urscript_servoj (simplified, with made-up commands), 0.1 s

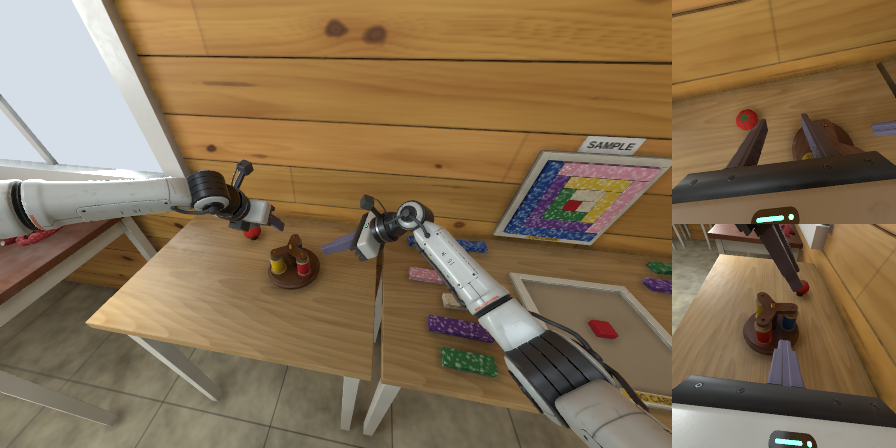R joints 52 2 -43 60 -107 65 -52, 581 124 84, 11 77 -63, 99 -14 0, 0. L joints 95 58 -108 102 -122 51 57, 611 303 119, 61 -2 -80, -2 -100 0, 63. Torso joints 365. Base. Camera 154 16 543, 75 15 -64, 19 -98 0
right: servoj([0.9121, 0.0369, -0.7550, 1.0435, -1.8714, 1.1423, -0.9048])
right: rq_move(255)
left: servoj([1.6609, 1.0110, -1.8913, 1.7822, -2.1270, 0.8891, 0.9999])
left: rq_move(130)
set_torso([0.365])
set_base([0.000, 0.000, 0.0000])

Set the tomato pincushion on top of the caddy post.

right: servoj([0.8935, 0.0335, -0.7537, 1.0517, -1.8699, 1.1215, -0.9107])
left: servoj([1.6234, 1.0384, -1.9000, 1.6353, -2.0488, 0.7541, 0.8087])
left: rq_move(112)
set_base([0.000, 0.000, 0.0001])
